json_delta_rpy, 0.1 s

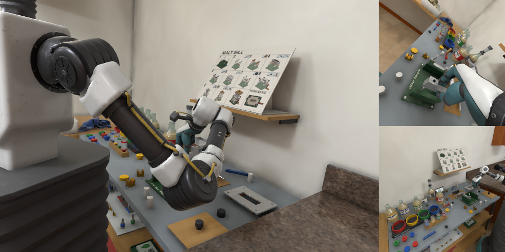R 426 -215 171, 3 2 -100, 60 80 3, 10, tips 13 32 124, 23 56 126, 8 58 125, -10 43 56, -22 42 51. Base. Camera -341 -582 471, 89 40 -22, 43 -90 8

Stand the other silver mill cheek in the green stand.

{"arm": {"position": {"x": 0.2, "y": 0.7, "z": -1.8}, "grip": 0.00}}
